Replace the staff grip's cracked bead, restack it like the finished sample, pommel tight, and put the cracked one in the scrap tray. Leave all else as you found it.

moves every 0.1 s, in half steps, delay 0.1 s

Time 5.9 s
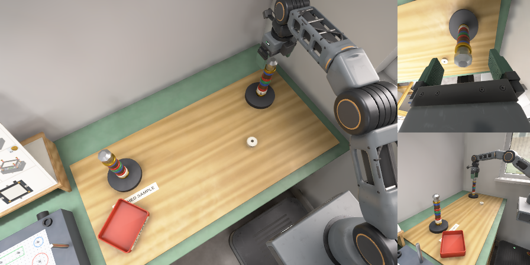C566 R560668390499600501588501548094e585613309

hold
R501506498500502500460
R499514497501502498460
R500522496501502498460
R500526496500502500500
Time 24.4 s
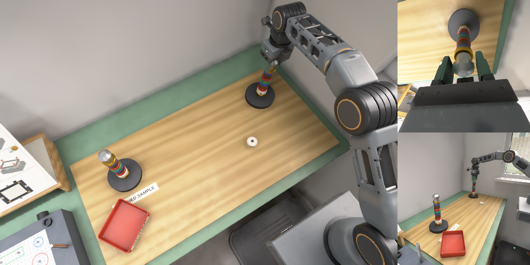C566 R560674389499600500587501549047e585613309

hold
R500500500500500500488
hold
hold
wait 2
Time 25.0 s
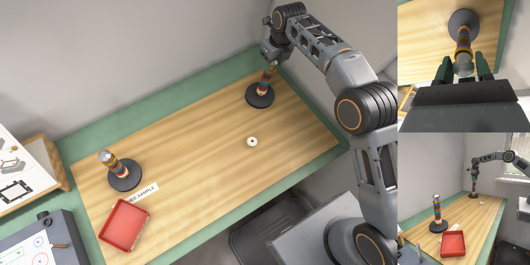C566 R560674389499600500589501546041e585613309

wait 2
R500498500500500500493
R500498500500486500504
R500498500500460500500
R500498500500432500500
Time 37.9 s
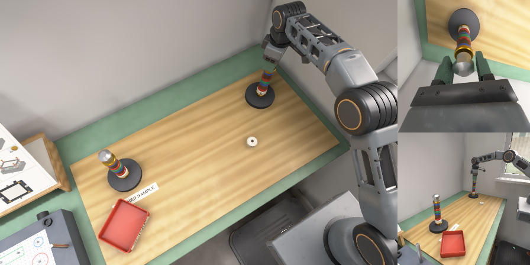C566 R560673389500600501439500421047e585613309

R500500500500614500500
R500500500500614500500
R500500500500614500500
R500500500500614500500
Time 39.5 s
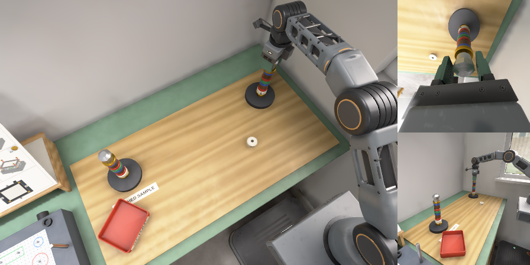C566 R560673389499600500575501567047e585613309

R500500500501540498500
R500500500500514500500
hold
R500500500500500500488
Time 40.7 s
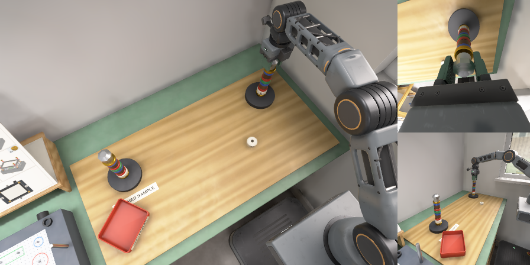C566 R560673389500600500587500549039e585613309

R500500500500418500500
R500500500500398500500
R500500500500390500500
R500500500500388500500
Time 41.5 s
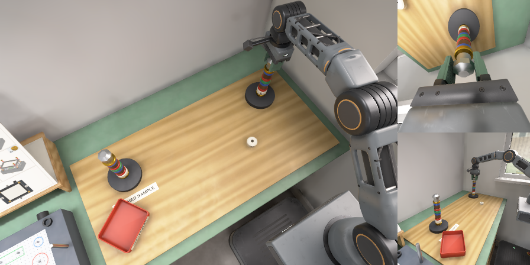C566 R560673389500600501470499595039e585613309

R500500500500386500500
R500500500500388500500
R500500500500386500500
R500500500500386500500
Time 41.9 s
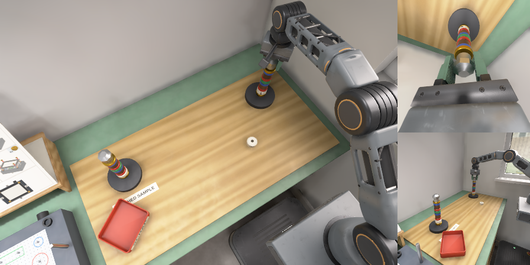C566 R560673389500600501405499532039e585612309

R500500500500386500500
R500500500500386500500
R500500500500386500500
R500500500500386500500
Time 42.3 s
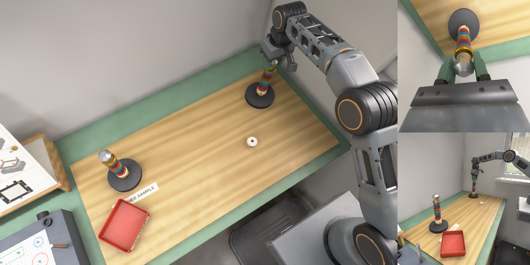C566 R560673389499600501408500460039e585612309

R500500500500384500500
R500500500500386500500
R500500500500386500500
R500498500500386500500
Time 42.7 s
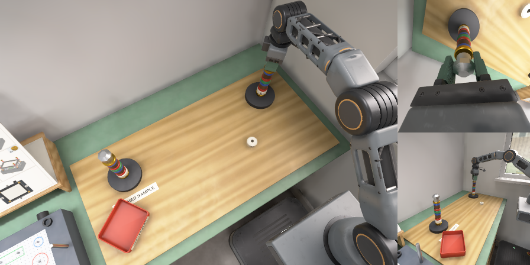C566 R560673389499600501478501402039e585612309

R500498500500386500500
R500498500500386500500
R500496500500386500500
R500496500500386500500
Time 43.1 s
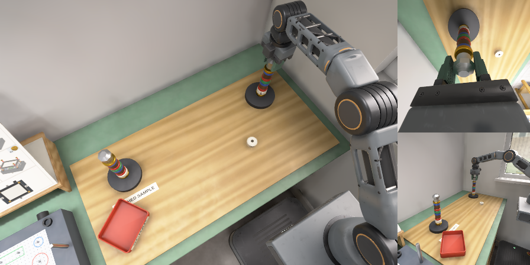C566 R560673389499600501549501413039e585612309

R500494500500386500500
R500494500500390500500
R500494500500406500500
R501496498500430500500
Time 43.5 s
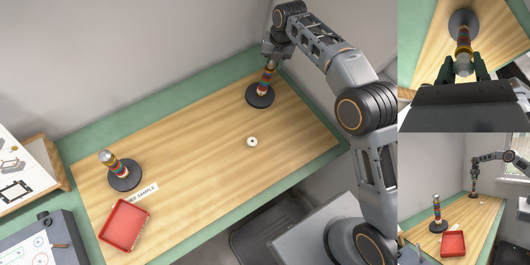C566 R560672389499600501599501486039e585612309

R500500500500460500500
R500500500500486500500
hold
hold
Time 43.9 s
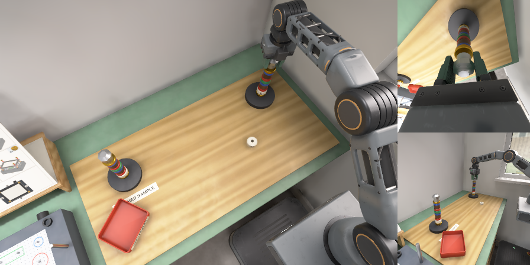C566 R560672389500600501599500511039e585612309

R500486500
R501474498
R504468489500502500500
R509470478500506500500
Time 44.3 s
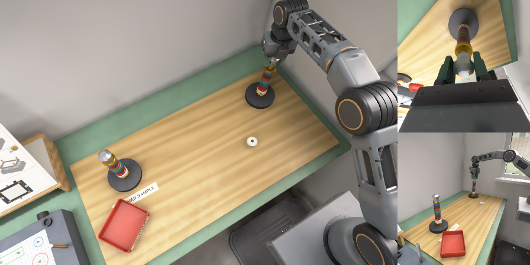C566 R560669389500600501599500511039e585612308

R515490456500514500500
R522516438500520500500
R525546428498526499500
R524568432498530499500
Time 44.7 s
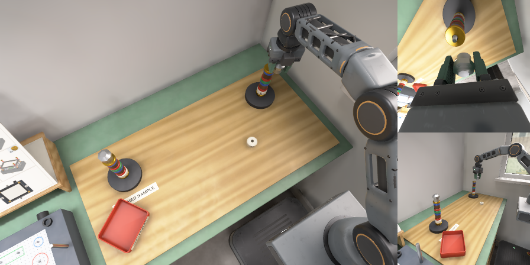C566 R563668381500600501600500502039e588602301

R520584441500530500500
R518592449500528500500
R515594456500526500500
R512598464498526499500
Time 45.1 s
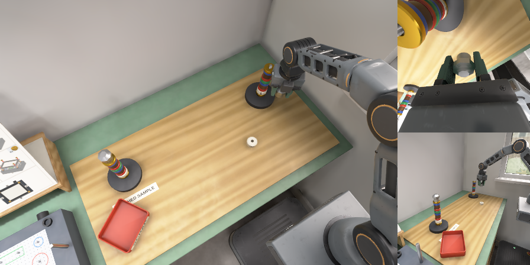C566 R568687367500600501598501478039e590596296

R511600466498526499500
R510598469500524500500
R509590476502518501500
R507582481500514500500
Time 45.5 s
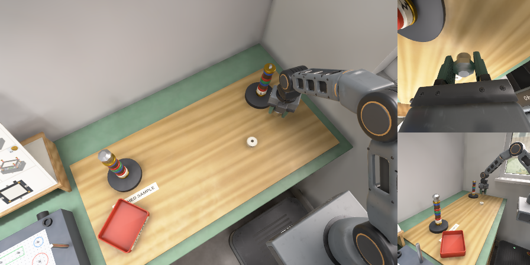C566 R570709360500600500592500460039e589600300

R504562489
R501540496
R500522500
R499512502
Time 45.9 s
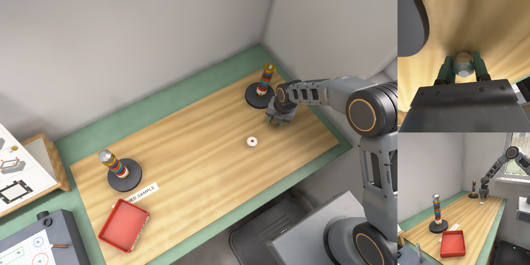C566 R571721358500600500590500456039e587606305

R500506500
hold
R500502500500500500500
hold
R500502500500500500523
R500500500
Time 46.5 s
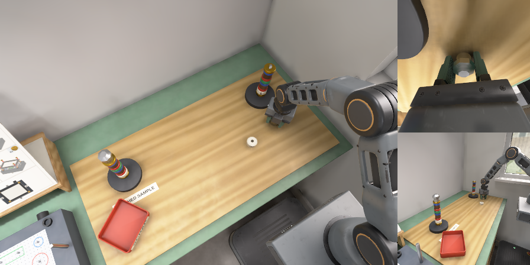C566 R571722358500600500590501456039e587607306

hold
hold
hold
hold
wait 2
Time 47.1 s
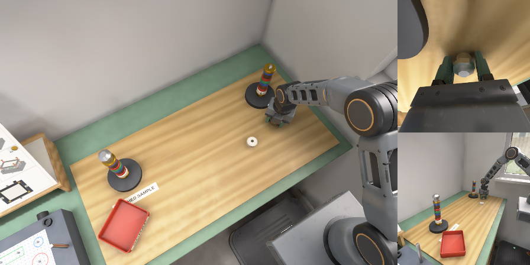C566 R571722358500600500590501456050e587607306

hold
hold
R500486500
R500470500
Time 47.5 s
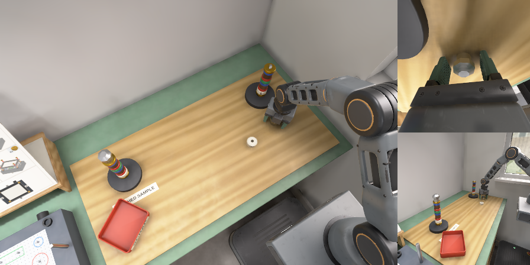C566 R571722358500600500590500456062e587607306

R499448502503500499500
R496438505506500496500
R491448513519500490500
R485466522534500483500
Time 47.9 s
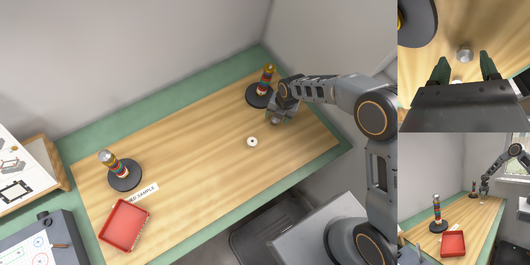C566 R570711359502600504590500456062e588602301

R480478529545500479500
R475484531548500476500
R474486533548498476500
R473488532547498477500
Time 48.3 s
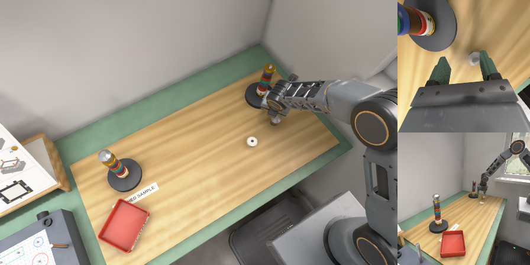C566 R567706364515594531590500456062e583598295

R472488534550500476500
R471488536552500475500
R469488537554498476500
R467488535554498476500
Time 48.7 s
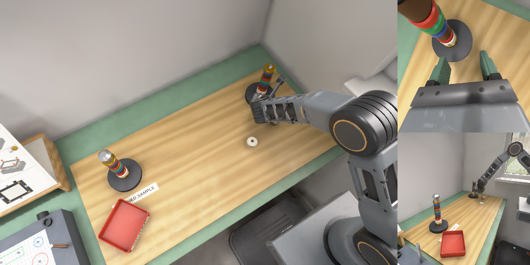C566 R561704371530574561590499457062e574602295

R471488530548498480500
R476492523536498484500
R489494513521500491500
R496498505510500495500
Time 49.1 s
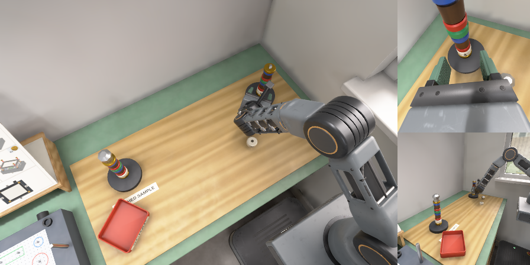C566 R554702377538543582591500458062e566611298

hold
hold
hold
R504502506
R511502517
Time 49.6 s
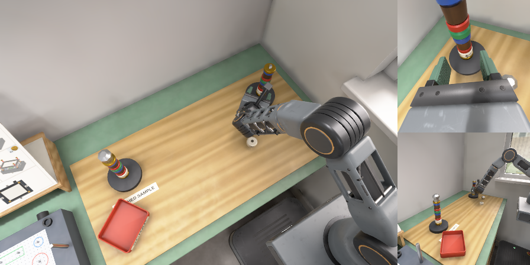C566 R554702378538540583591501458062e565612298

R516504530
R521504540
R523504545
R522504543
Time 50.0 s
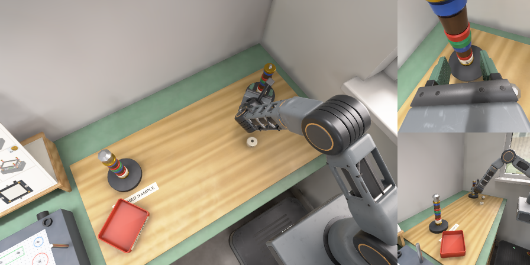C566 R557703383538540583591500458062e567614301

R517504532
R509504521
R504500512
hold
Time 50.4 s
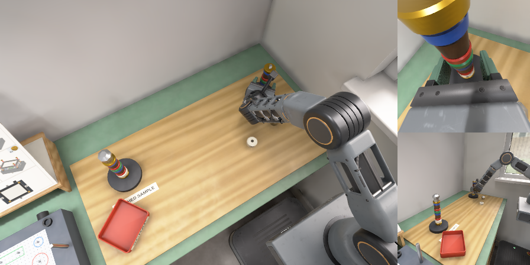C566 R561703391538540583591500458062e569617305

hold
hold
R500500500500500500467
hold
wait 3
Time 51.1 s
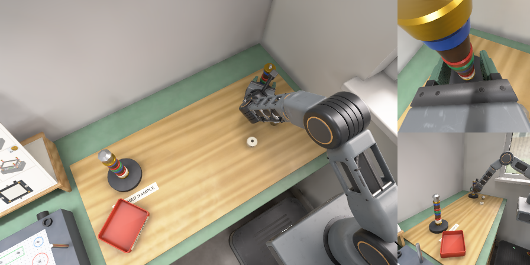C566 R561703391538540583591500458057e569617305

hold
hold
hold
hold
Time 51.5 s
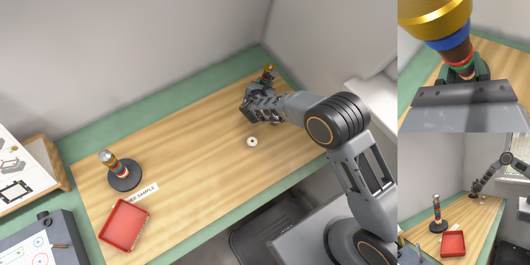C566 R561703391538540583591501458037e569617305

hold
R501492498
R501482498
R500460500
R500442500
R498430499
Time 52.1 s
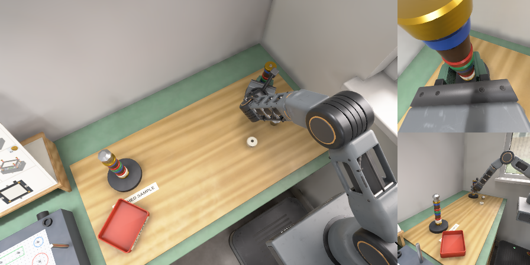C566 R561701391538540583591500458037e570614303

R498422499
R498418499
R501418498
R500420500
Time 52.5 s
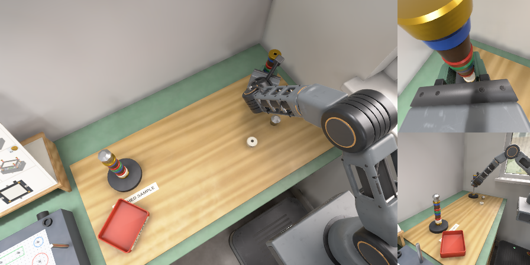C566 R561686391538540583591500458037e574605298

R498420499
R498428499
R494440498
R484460498501502498500
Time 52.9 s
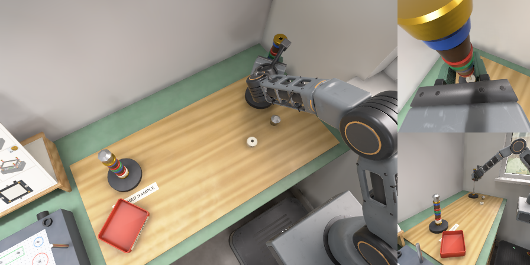C566 R561668391538540583591500458037e577597291

R471480497
R456506498
R444526496
R442548495500502500500
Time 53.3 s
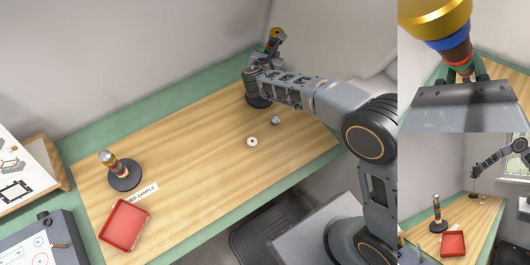C566 R556662391539540583590500457037e575597290

R442566495
R450578496
R458584497
R465588495502502501500
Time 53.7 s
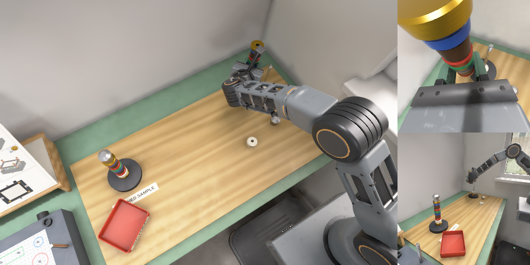C566 R543676389540540582590500456037e566607294

R467590496
R469590497
R474590496500500500500
R477588498500502500500
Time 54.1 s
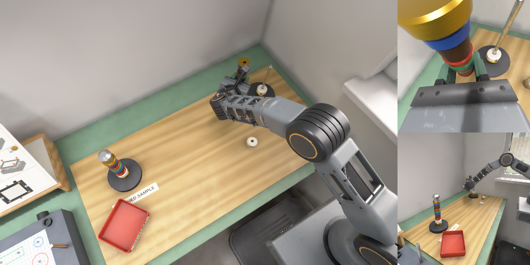C566 R536695389541540582589500455037e558621299

R480582497
R486570497
R494556498
R498536499
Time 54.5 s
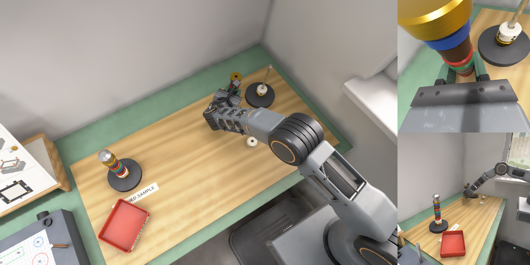C566 R532713388542540582589500454037e553636302

R500522500
R500512500
R500506500
R500502500
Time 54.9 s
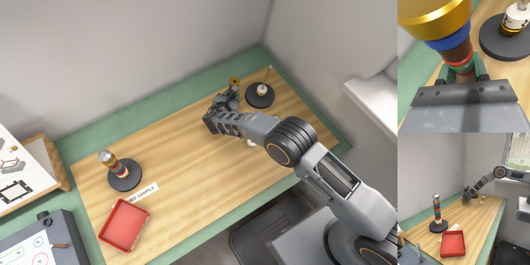C566 R531719388542540582589500454037e552641303

hold
hold
R500502500500500500525
hold
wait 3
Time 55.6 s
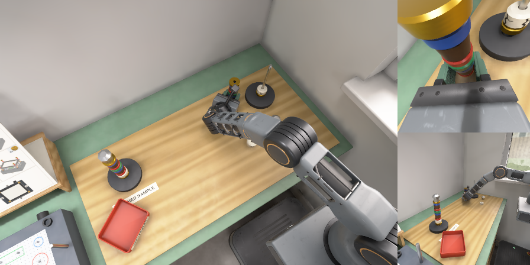C566 R531719388542540582589500454043e552641303

hold
hold
hold
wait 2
R494498487
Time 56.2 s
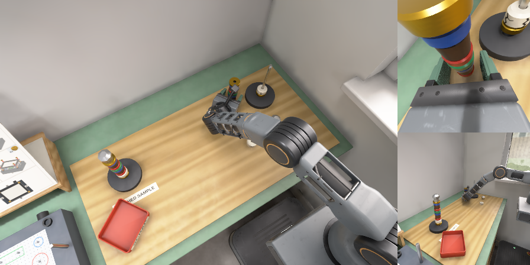C566 R531719388542540582589500454062e552641303

R487496472
R476492452
R470488439
R486478437
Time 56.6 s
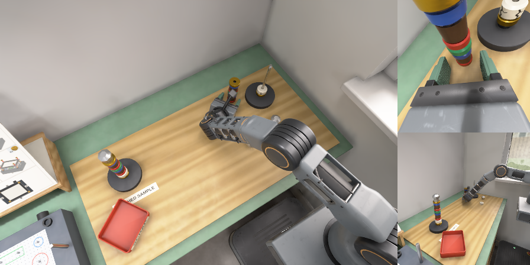C566 R528718381542540582589500455062e550638300

R510468440
R541458445500498500500
R564456450
R583468474498498499500
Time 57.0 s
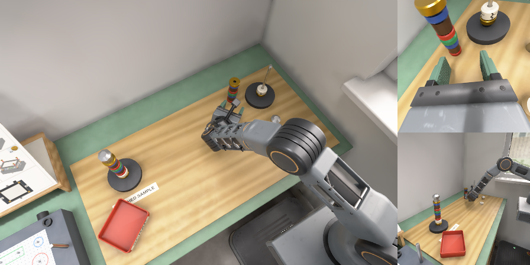C566 R532711368541540582590500456062e550626294

R592484501499498497500
R588496534501498498500
R572500553500498500500
R547500550
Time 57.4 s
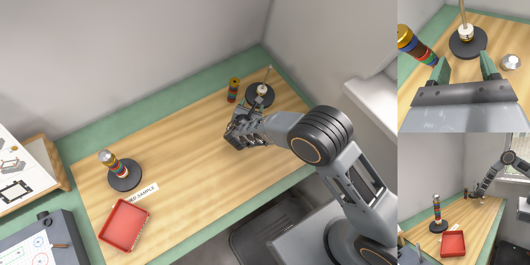C566 R550708371539539583590500457062e558616296

R525500535
R510500519
hold
hold
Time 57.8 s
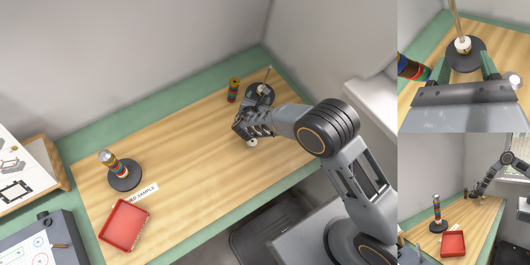C566 R555708377539540583591500458062e563616300

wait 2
R503500508500498500500
R509500516
R516500530
R518502541502500501500
